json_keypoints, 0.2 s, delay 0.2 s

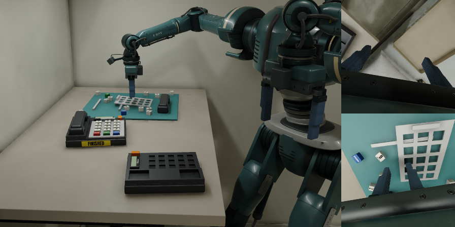R 293 -592 69, 0 1 -100, -47 -88 -1, 34. L 397 309 237, 0 0 -100, 0 100 0, 110. Base. Camera 980 802 497, -50 -80 -32, -85 53 1
{"right": {"points": [293.4, -592.9, 189.3, 305.7, -568.2, 69.5, 280.4, -615.4, 69.1]}, "left": {"points": [397.4, 309.5, 357.4, 397.4, 374.4, 237.4, 397.4, 244.4, 237.4]}, "base": [0.0, 0.0, 0.000]}

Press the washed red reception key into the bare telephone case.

{"right": {"points": [241.5, -701.5, 188.5, 253.8, -677.2, 68.6, 228.5, -724.4, 68.4]}, "left": {"points": [397.4, 309.3, 357.6, 397.4, 374.3, 237.6, 397.4, 244.3, 237.6]}}
